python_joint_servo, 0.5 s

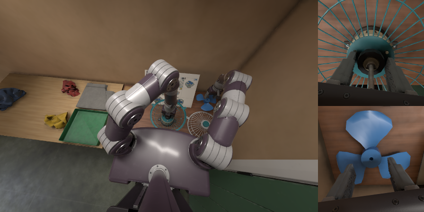R joints 20 68 12 60 0 40 -29, 539 -368 84, 0 0 -100, -16 99 0, 63. L joints -40 35 33 103 1 9 -151, 313 -24 107, 0 0 -100, -16 -99 0, 58. Torso joints 775. Base. Camera 6 6 870, 45 6 -89, 13 -99 0
right.servo_j([0.356, 1.180, 0.210, 1.050, -0.001, 0.705, -0.512])
right.gripper.move(0.063)
left.servo_j([-0.696, 0.619, 0.576, 1.792, 0.023, 0.152, -2.632])
left.gripper.move(0.058)
torso.move(0.775)
base.move(0.000, 0.000, 0.000)

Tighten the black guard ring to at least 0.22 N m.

left.servo_j([-0.696, 0.623, 0.570, 1.799, 0.028, 0.149, -2.050])
